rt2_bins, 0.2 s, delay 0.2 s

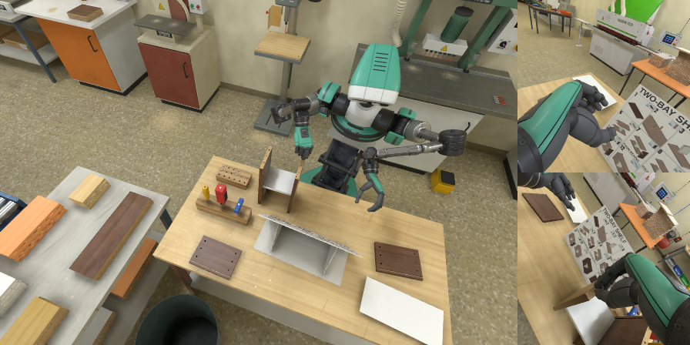R 564 -120 335, 3 2 -100, 74 68 4, 0, tips 15 39 125, 24 51 125, 7 55 125, -10 40 62, -22 40 56. L 622 194 276, 80 -15 -58, -24 -97 -9, 42, tips 15 -18 124, 21 -75 126, 3 -75 125, -13 -76 122, -28 -78 109. Base. Camera 1331 88 1209, -52 -30 -80, -53 85 3

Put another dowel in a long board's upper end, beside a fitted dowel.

0 128 128 128 128 128 128 212 128 128 128 127 128 127 128 128 128 128 128 129 128 128 129 128 128 128 128 128 128 142 128 128 128 128 128 128 128 128 128 128 128 128 128 128 128 128 128 128
